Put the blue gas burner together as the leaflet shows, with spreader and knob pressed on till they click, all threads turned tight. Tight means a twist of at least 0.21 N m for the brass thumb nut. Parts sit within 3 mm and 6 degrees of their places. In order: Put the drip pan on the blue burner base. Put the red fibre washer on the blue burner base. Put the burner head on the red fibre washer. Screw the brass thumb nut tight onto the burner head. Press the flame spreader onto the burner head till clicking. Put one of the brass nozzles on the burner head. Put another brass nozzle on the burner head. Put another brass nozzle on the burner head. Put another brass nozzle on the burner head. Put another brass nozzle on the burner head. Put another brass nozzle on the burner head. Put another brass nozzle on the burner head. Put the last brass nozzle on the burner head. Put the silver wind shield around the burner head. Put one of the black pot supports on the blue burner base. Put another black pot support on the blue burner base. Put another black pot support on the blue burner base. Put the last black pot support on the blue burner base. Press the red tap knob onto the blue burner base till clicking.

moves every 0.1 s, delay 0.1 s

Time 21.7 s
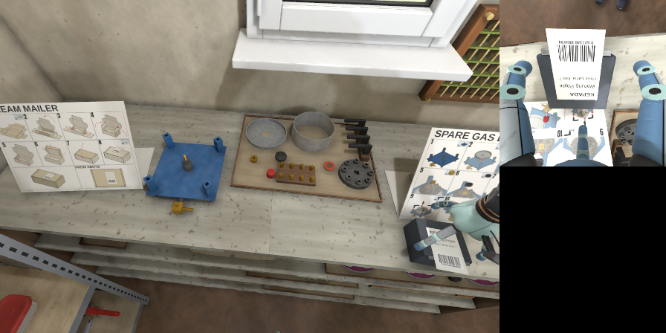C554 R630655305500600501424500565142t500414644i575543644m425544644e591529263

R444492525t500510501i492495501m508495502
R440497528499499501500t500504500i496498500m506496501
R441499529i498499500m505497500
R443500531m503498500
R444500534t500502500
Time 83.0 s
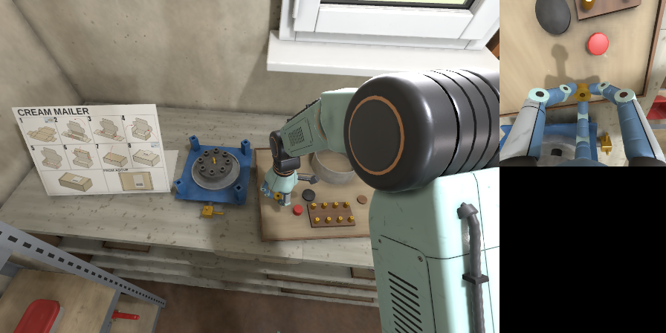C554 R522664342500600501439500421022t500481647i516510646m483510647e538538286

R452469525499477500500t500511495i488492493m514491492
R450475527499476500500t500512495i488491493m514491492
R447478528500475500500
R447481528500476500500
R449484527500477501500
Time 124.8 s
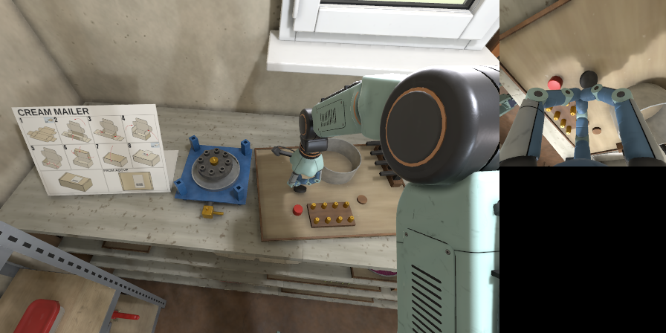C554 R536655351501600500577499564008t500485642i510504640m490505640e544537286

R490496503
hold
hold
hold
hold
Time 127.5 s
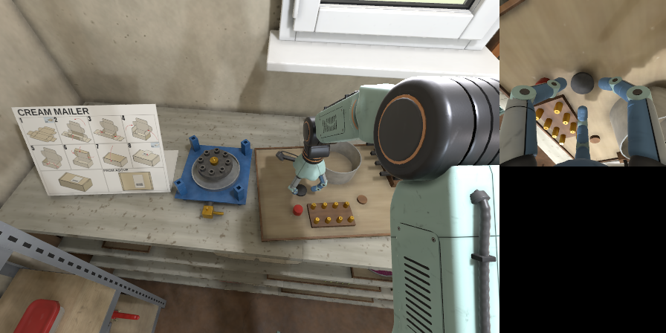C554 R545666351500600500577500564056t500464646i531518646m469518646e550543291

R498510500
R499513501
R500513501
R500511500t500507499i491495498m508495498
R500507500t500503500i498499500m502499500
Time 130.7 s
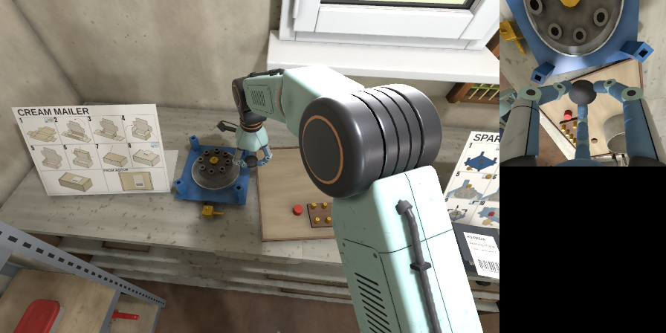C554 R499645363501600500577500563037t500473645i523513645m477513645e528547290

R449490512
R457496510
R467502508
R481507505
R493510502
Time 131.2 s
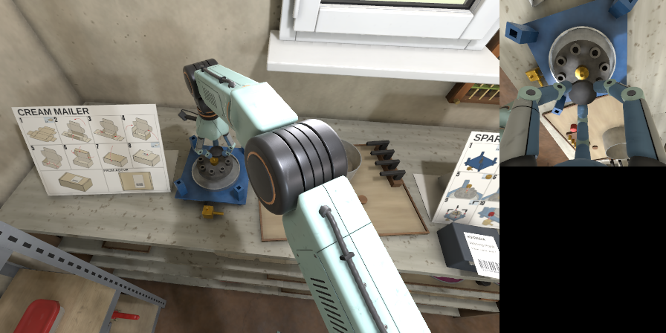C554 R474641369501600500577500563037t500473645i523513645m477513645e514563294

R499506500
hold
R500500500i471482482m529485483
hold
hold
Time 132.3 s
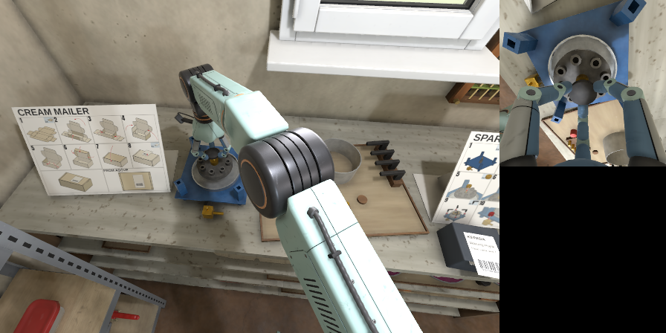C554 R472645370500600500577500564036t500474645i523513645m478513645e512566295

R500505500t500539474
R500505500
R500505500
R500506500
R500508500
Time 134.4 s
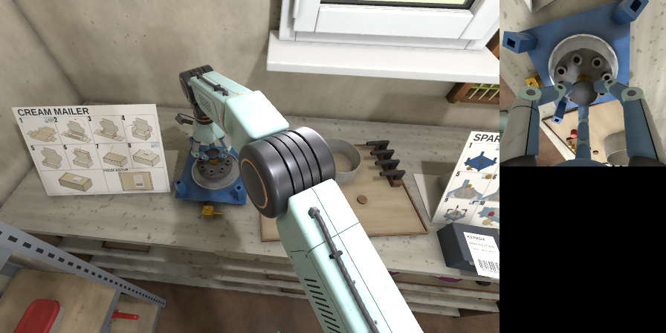C554 R472645369500600500577500564036t500475644i523514645m479514644e512566295

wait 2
R500500500
R500502500502500500500
R500503500
R500503500
R500505500
R500505500
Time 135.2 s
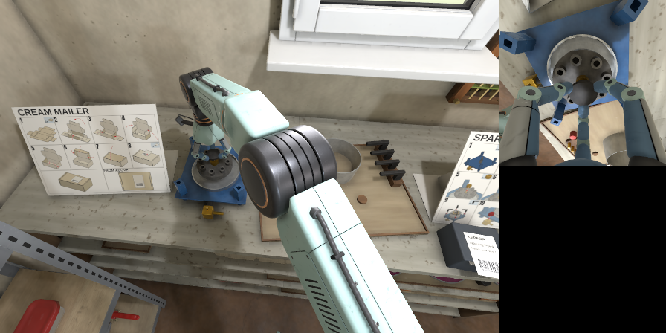C554 R472646369500600502577499563036t500475644i523514645m479514644e512565295

R500505500
R500505500
R500505500
R500505500
R500505500
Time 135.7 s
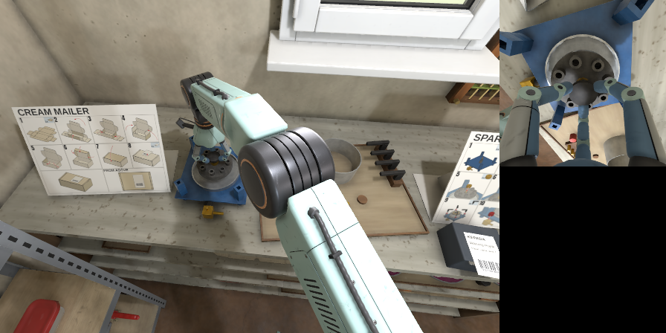C554 R472649369500600502577499563036t500475644i523514645m479514644e512566295

R500507500
R500509500
R500511500
R501513500
R501515500
R500501501
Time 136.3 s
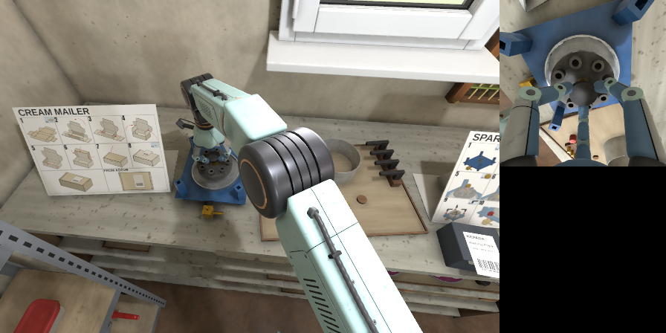C554 R471650370500600503577499563036t500475644i523514645m479514644e512566296

Rm545473457
R500501501500500500500
hold
hold
hold
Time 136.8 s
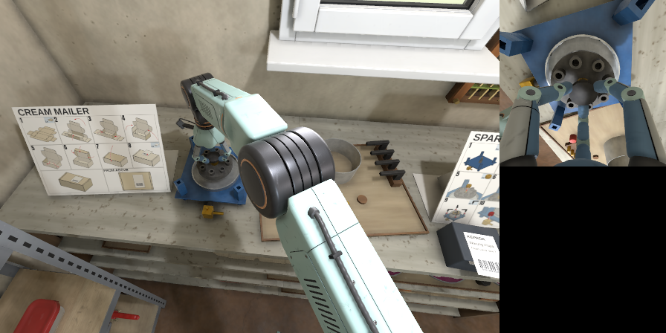C554 R472649369500600502577499564036t500475644i523514645m478514644e512566295

R500499500
R500498500
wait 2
Rt500522489i471483483m528483483
Rt500500499i499500500m501500500
Rt500498500i501501500m499501500
R500499500t500498500i502501500m498501500
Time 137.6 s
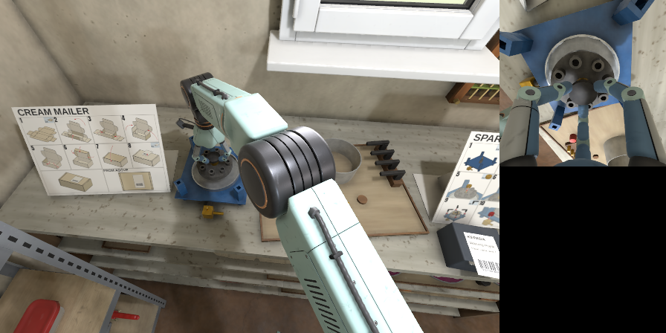C554 R472649369500600502577499563038t500473644i524514646m478514645e512565295

Rt500499500
hold
R500496500
R500490500
R507485496
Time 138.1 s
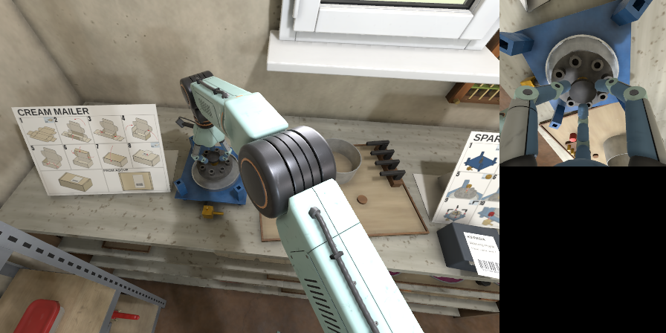C554 R472647369500600502577499563043t500471644i526515646m476515645e512565295

R519485489500501500500t500498501i502501501m497501501
R533488482501503500500t500507502i492495501m507495502
R545495475501505500500
R552501471501505500500t500509501i495497500m505497500
R554505469501506500500t500511496i485491493m515491493
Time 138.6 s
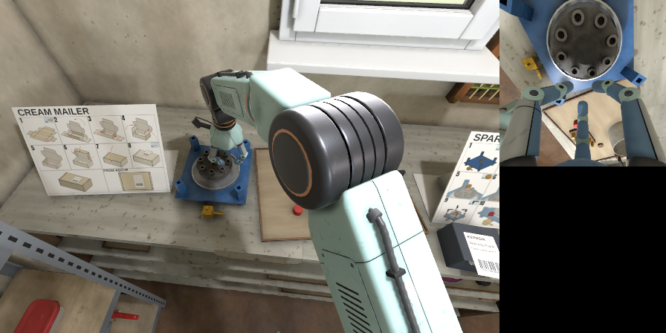C554 R488642360500600504580498559031t500476646i520511647m480512647e521547288

R555507468501507499500t500502500i498499500m502499500
R555508469502507499500t500511495i484491492m516491492
R555508469502506500500t500496502i504503503m496502503
R555508468501506500500t500497502m495503502
R554509469501506500500i509505504
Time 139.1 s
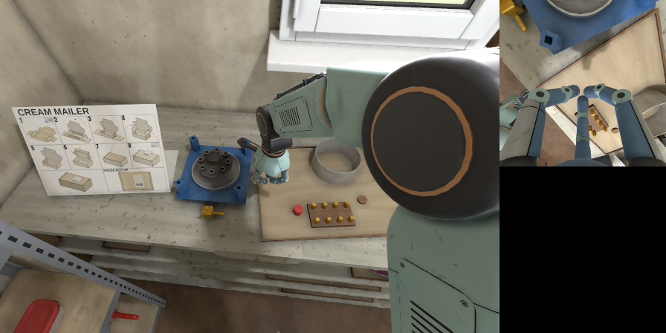C554 R521647341500600508588496548016t500482645i513508645m487507645e540527275

R555512469501507500500m495503502
R552514471501506500500
R549518473501505500500
R540521477501505499500
R528524484501504499500
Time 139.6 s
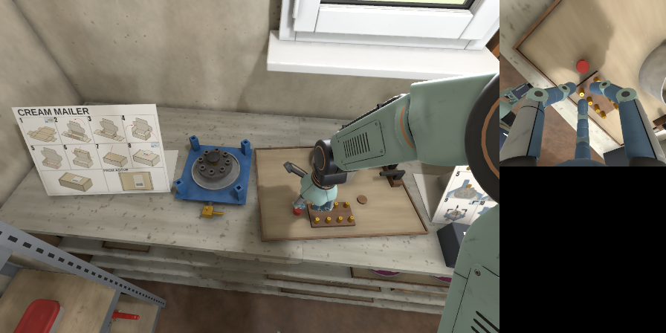C554 R546654326500599511592496539025t500480647i518510646m483510647e550522270

R516523491
R507519496
R501511499
R500504500500501500500
hold
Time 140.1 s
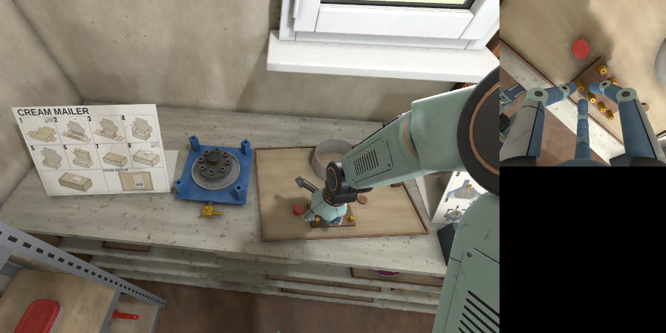C554 R552664323501599512593495536025t500480647i518510646m483510647e554526274

hold
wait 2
R501505499
R502510498500499500500
R501513499
R501514500t500501500
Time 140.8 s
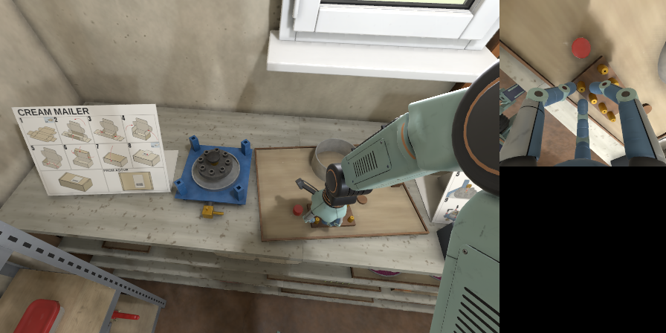C554 R552667322500599512593495537025t500480647i518510646m483510647e554528277

R500511500t500504498i496498498m505497498
R500506500t500501500i498499500m501499500
R500503500t500504499i496498499m505497498
Rt500506498i492496497m508495496
R500500500t500499501i501500501m499501501
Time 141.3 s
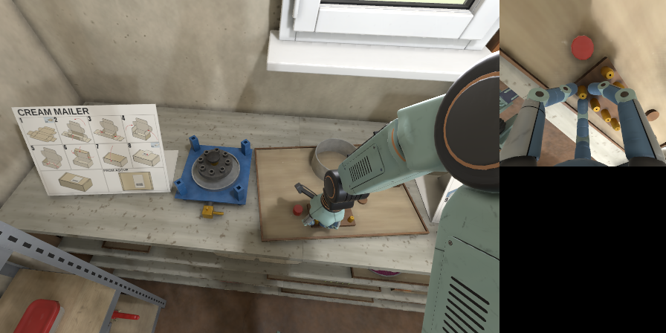C554 R553671322500599512593495537018t500483646i515509645m486508645e554530280

Rt500502501i499499502m501499502
Rt500501500i499500500m501500500
Rt500507497i491495496m508495496
Rt500511495i486492492m513492492
Ri488493493
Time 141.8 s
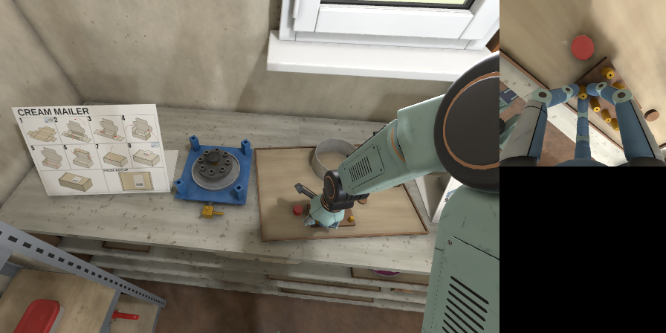C554 R553671322500599512593495537012t500486646i512507645m488507645e554530279

Ri489494494m512494494
hold
hold
R500493500m511493494
R499485501
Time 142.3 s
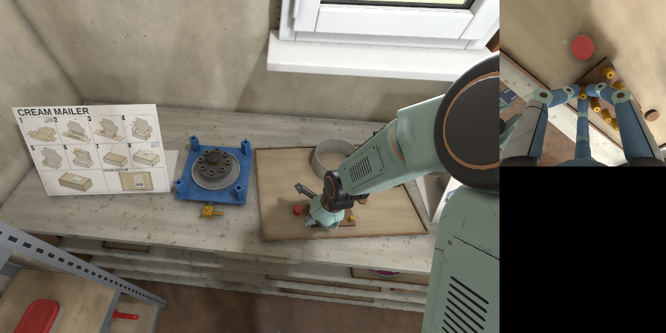C554 R553671322500599512593495537011t500487646i512507645m489507645e554530279

R495475503
R489468508
R477466517500501500500
R465467526
R457474531500501500500
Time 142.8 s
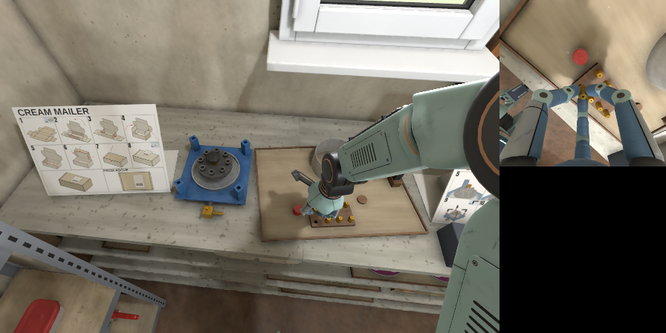C554 R547657326501599512593495536011t500487646i512507645m489507645e551523271

R453480534500501500500
R451485535
R451488535500501500500
R450489535500502500500
R451490535
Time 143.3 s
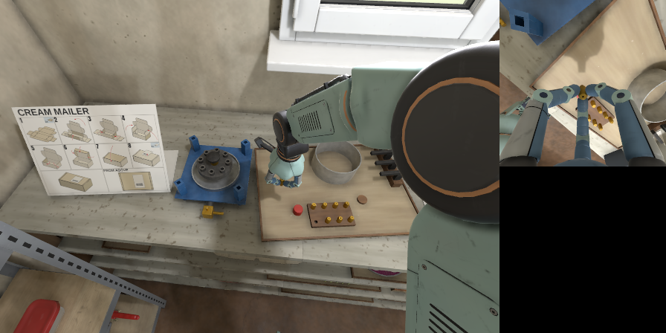C554 R520645347502599511594494534011t500487646i512507645m489507645e537529278

R450490536500501501500
R450491535
R450491535501501501500
R452492535
R454495534501501500500
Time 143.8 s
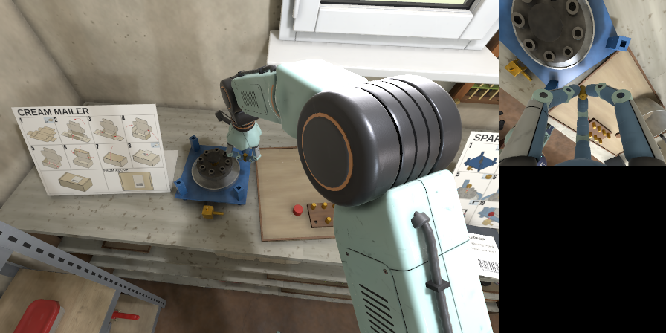C554 R492640367502599511595495532011t500487646i512507645m489507645e523547289

R458499531
R465505526501501501500
R474509520
R486511511
R495511504
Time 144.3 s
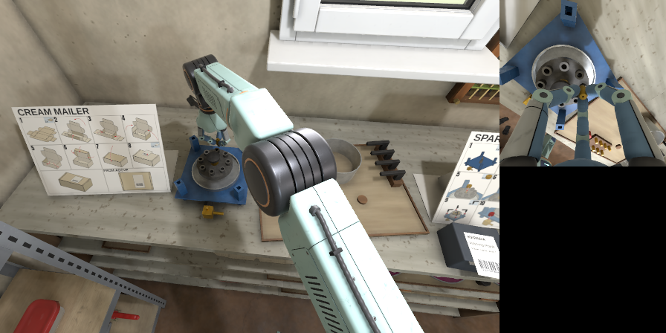C554 R474641380502599510595495530011t500487646i512507645m489507645e513570297

R499506501501500500500
R500502501
hold
hold
hold
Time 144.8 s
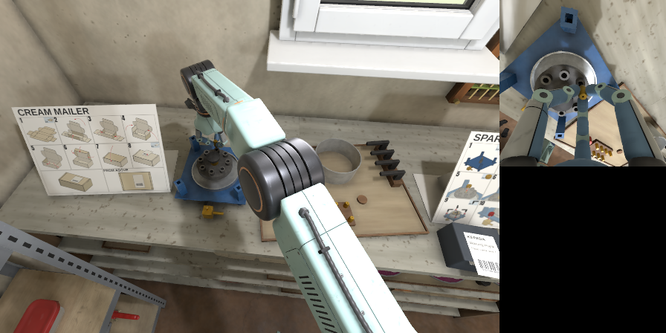C554 R473644381502599511595495530011t500487646i512507645m489507645e512574297

R500500500499500501500
R499502501497500502500
R499503501497500502500
R500505500
R501505500
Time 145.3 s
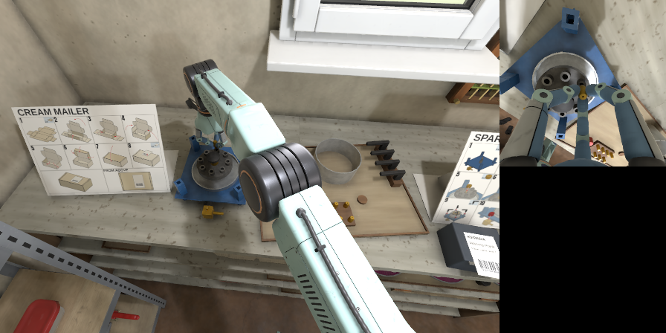C554 R473645381500600508595498530011t500487646i512507645m489507645e512578298

R500505500
R500505500
R500505500
R500505500
R500505500i490493494
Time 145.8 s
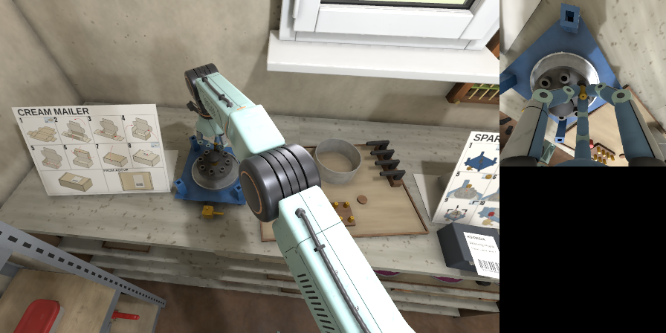C554 R473648381500600508595498530011t500487646i512507645m489507645e512579299

R500505500
R500505500
R500504500
hold
hold
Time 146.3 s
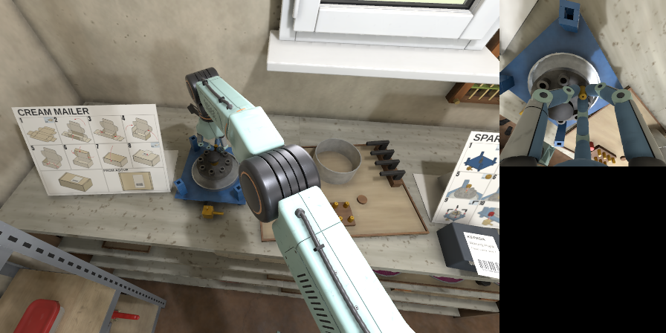C554 R473650381500600508595498530011t500487646i512506645m489506645e512579299

Rt500505498i495497498m506496497
Rt500499500i499500500m501500500
Rt500498500i502501500m498501500
Rt500496500i504502500m496502500
hold
Ri502501500
R500500500t500498500i501501500m498501500
Rt500498501i501501501m498501501
R500496500i502501501m498501501
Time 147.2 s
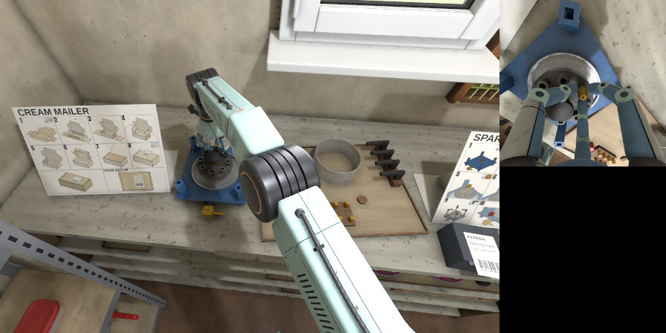C554 R473651381500600508595498530021t500481646i516509646m484509646e512579299

R500490500t500498501
R506484497500501500500t500499500i501501500
R517482490500502500500
R531484481500504500500
R543490473501506500500
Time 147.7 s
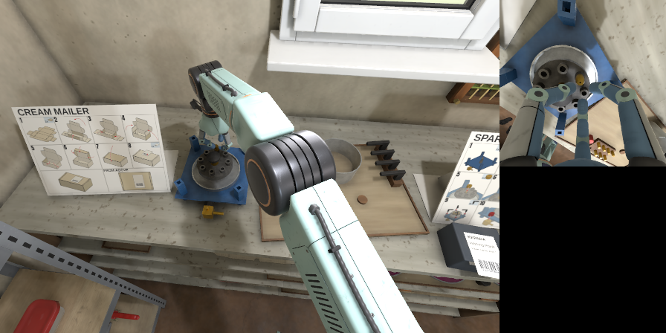C554 R478644378500600509596498528024t500480647i517510646m483510646e514570297

R548496469501508500500
R551501466500509500500
R553504465500509500500
R554505465501510501500
R554505465501510501500
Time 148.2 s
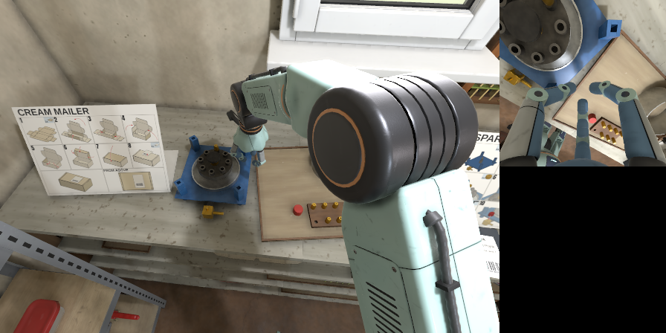C554 R505643360500599511599498513024t500480647i517510646m483510647e530539285

R553506465501510500500
R552508466501510500500
R553509466501510500500
R553510466500509500500
R552511466500509500500
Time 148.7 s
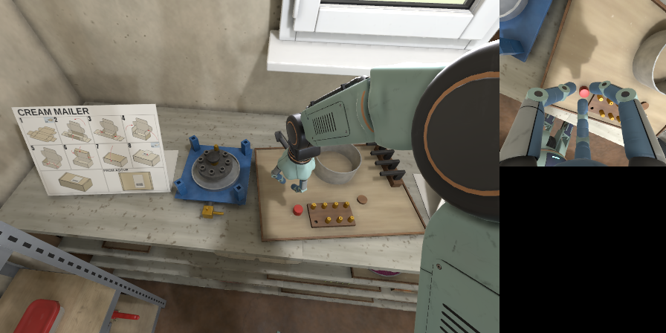C554 R534647341501599515600500494024t500480647i517510646m483510647e544525274

R550514468501509501500
R546518470501508501500
R539521475501507500500
R529523482501505499500
R517522489500503500500
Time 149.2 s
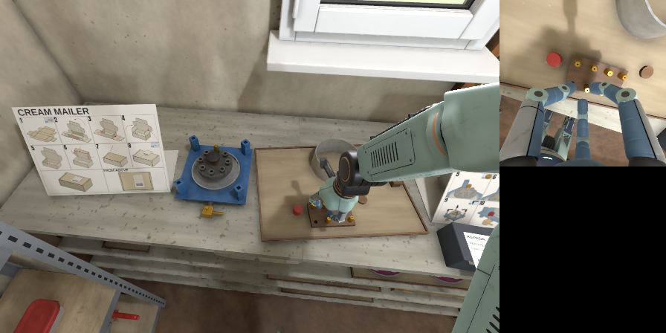C554 R558657325501599517598502479024t500480647i517510646m483510647e556522269

R507518495
R502512498
hold
R500501500
hold
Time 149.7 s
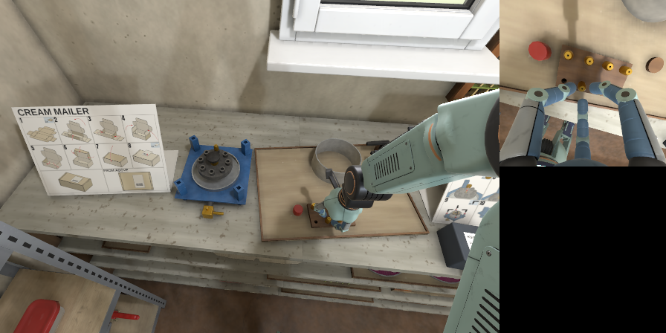C554 R561664322501599517597503477024t500480647i517510646m483510647e559525273

hold
hold
R500505500500501499500
R501510500
R500513500
R500513500t500501500m501500500
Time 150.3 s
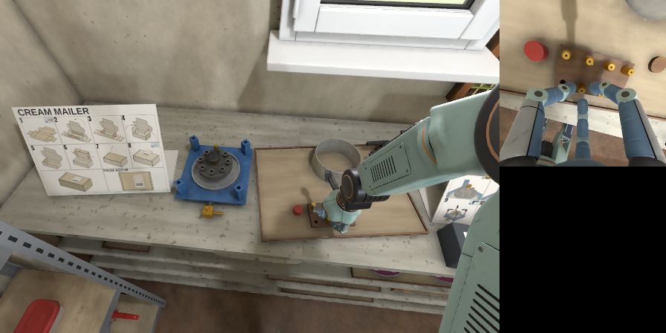C554 R562668323502599516597502476024t500480647i517510646m483510647e559528276

R500510500t500504498i496497498m505497498
R500506500t500501500i501500500m501500500
R500503500t500504498i495497498m505497498
Rt500507497i492495496m508495496
Rt500510496i488493494m512493494
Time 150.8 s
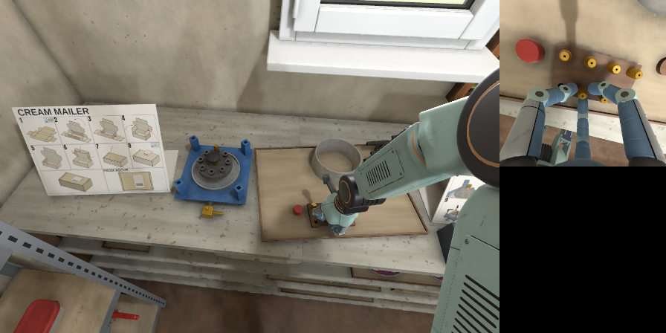C554 R562671323502599517597502476014t500484645i513507644m488507645e559530279

Rt500498501i502501501m499500501
Rt500501500i498499500m503498499
Rt500505498i493496497m508495496
Rm508496495
Rt500505498i494497498m506497497
